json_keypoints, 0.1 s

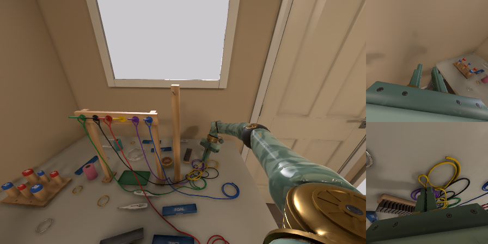R 488 -541 23, 0 45 -89, -100 1 0, 3. L 470 553 346, 89 16 -42, 17 -99 -1, 24. Base. Head -42 26. Camera 157 -62 549, 66 -61 -44, -67 -74 0
{"right": {"points": [487.5, -594.4, 130.3, 499.1, -540.6, 23.0, 475.9, -540.4, 23.1]}, "left": {"points": [363.2, 534.4, 396.1, 474.2, 531.5, 345.5, 466.7, 575.2, 346.0]}, "base": [0.0, 0.0, 0.000], "head": [-0.740, 0.450]}

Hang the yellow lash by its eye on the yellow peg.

{"right": {"points": [486.2, -590.2, 157.8, 496.4, -536.4, 50.5, 476.1, -536.3, 50.6]}, "left": {"points": [362.9, 534.7, 396.2, 473.9, 531.8, 345.7, 466.4, 575.5, 346.1]}, "head": [-0.739, 0.450]}
